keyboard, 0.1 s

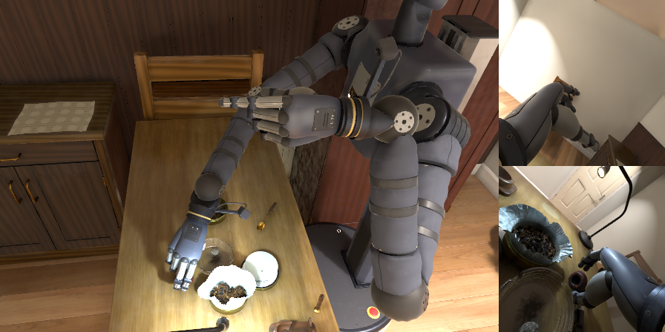R -115 789 475, -25 94 -24, -14 -28 -95, 52, tips 13 14 124, 24 81 125, 7 81 125, -10 40 66, -21 39 59. L 13 286 476, -84 16 51, 53 29 79, 72, tips 15 12 123, 15 -105 124, 6 -44 75, -10 -40 66, -21 -39 60. Camera 822, 3 67 75, 100 -5 0

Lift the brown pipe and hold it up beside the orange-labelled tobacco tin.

R> z3 L> x1
